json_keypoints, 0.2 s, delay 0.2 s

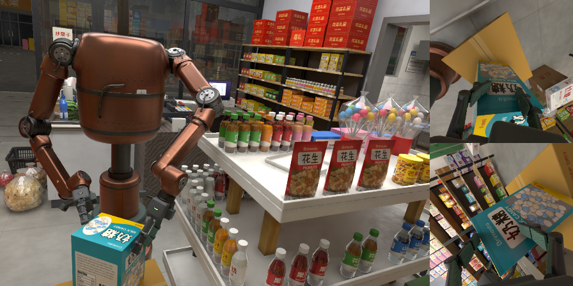R 461 -163 901, 94 12 -33, -35 22 -91, 112. L 597 13 904, 9 -40 -91, 73 -60 34, 78. Camera 1469 -173 1585, -86 41 -30, 40 91 12
{"right": {"points": [348.1, -177.6, 940.1, 483.5, -177.7, 961.0, 437.7, -149.3, 840.5]}, "left": {"points": [586.1, 61.0, 1013.2, 632.7, -16.5, 920.4, 561.6, 41.9, 887.4]}}

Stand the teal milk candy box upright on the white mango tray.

{"right": {"points": [338.0, -176.2, 945.7, 472.6, -177.2, 966.3, 429.2, -145.1, 849.6]}, "left": {"points": [586.2, 73.5, 1010.2, 632.6, -7.1, 920.2, 561.2, 48.0, 885.9]}}
